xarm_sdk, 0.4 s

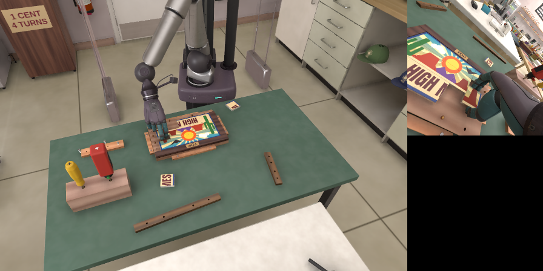R 431 -156 881, 1 1 -100, 95 30 1, 47, tips 15 16 125, 24 77 125, 6 77 125, -10 43 56, -22 42 51. Base. Camera 1212 -4 1675, -69 1 -73, 2 100 0
arm.set_servo_cartesian([431.1, -155.8, 881.0, 179.4, -0.1, 107.3])
arm.set_gripper_position(413)
arm.move_thumb(14.6, 15.7, 124.5)
arm.move_index(23.7, 77.2, 125.4)
arm.move_middle(6.3, 77.5, 125.2)
arm.move_ring(-9.9, 43.4, 55.7)
arm.move_little(-21.9, 42.0, 50.7)
base.move(0.0, 0.0, 0.0)

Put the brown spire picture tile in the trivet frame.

arm.set_servo_cartesian([437.2, -154.0, 887.3, 170.1, -0.1, 107.4])
arm.set_gripper_position(545)
arm.move_thumb(15.0, 7.3, 124.5)
arm.move_index(23.7, 83.9, 125.4)
arm.move_middle(6.3, 83.4, 125.2)
arm.move_ring(-9.9, 40.8, 60.3)
arm.move_little(-21.4, 39.9, 54.3)
